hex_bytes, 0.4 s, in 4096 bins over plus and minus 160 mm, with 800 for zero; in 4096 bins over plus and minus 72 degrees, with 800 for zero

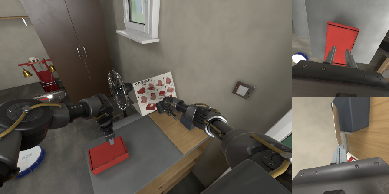R 262 641 673, 74 47 47, -40 88 -26, 0. L -202 619 385, 0 100 0, 47 0 -88, 30. Base. Camera 1642, 0 62 79, 100 0 0

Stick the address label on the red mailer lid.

6849EA3638426C87A5FD9800800800800800800B93800800800
